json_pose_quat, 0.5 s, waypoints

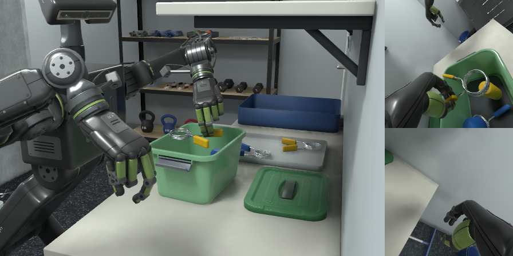R 393 -376 196, 0 0 -100, 100 -10 0, 24, tips 15 27 124, 23 66 126, 6 66 125, -10 40 66, -22 39 59. L 378 83 173, 19 7 -98, -33 94 0, 5, tips 15 -38 124, 23 -58 125, 6 -58 125, -10 -42 56, -22 -41 51. Base. Camera 711 -925 487, -34 90 -28, 94 35 0
{"right": {"position": [0.393, -0.376, 0.196], "rotation": [0.002, -0.741, -0.671, 0.001], "gripper": 0.024, "thumb": [0.015, 0.027, 0.124], "index": [0.023, 0.066, 0.126], "middle": [0.006, 0.066, 0.125], "ring": [-0.010, 0.040, 0.066], "little": [-0.022, 0.039, 0.059]}, "left": {"position": [0.378, 0.083, 0.173], "rotation": [0.101, -0.169, 0.980, 0.019], "gripper": 0.005, "thumb": [0.015, -0.038, 0.124], "index": [0.023, -0.058, 0.125], "middle": [0.006, -0.058, 0.125], "ring": [-0.010, -0.042, 0.056], "little": [-0.022, -0.041, 0.051]}, "base": [0.000, 0.000, 0.000]}

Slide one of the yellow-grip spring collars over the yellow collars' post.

{"right": {"gripper": 0.025, "middle": [0.006, 0.067, 0.125], "ring": [-0.010, 0.040, 0.067], "little": [-0.021, 0.039, 0.059]}, "left": {"position": [0.380, 0.083, 0.081], "rotation": [0.105, -0.175, 0.979, 0.015], "gripper": 0.000, "thumb": [0.019, -0.064, 0.113], "index": [0.021, -0.044, 0.120], "middle": [0.005, -0.046, 0.119], "ring": [-0.010, -0.043, 0.056], "little": [-0.021, -0.041, 0.051]}}
